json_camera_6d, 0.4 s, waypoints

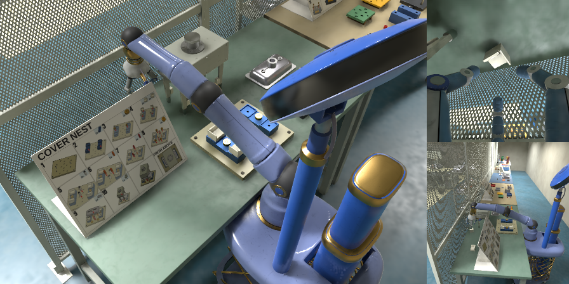R -276 -214 1554, -8 46 88, -100 -5 -7, 63, tips 0 -39 147, 34 20 147, -34 20 146. Base. Camera 1146, 0 -65 -76
{"arm": {"position": [-0.276, -0.214, 1.554], "rotation": [-0.013, 0.886, -0.463, -0.997, -0.050, -0.067], "gripper": 0.063, "thumb": [0.000, -0.039, 0.147], "index": [0.034, 0.020, 0.147], "middle": [-0.034, 0.020, 0.146]}, "base": [0.000, 0.000, 0.000]}

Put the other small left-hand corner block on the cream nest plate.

{"arm": {"position": [-0.274, -0.175, 1.608], "rotation": [0.059, 0.834, -0.548, -0.996, 0.013, -0.087], "gripper": 0.063, "thumb": [0.000, -0.040, 0.147], "index": [0.035, 0.020, 0.147], "middle": [-0.034, 0.020, 0.146]}, "base": [0.000, 0.000, 0.000]}
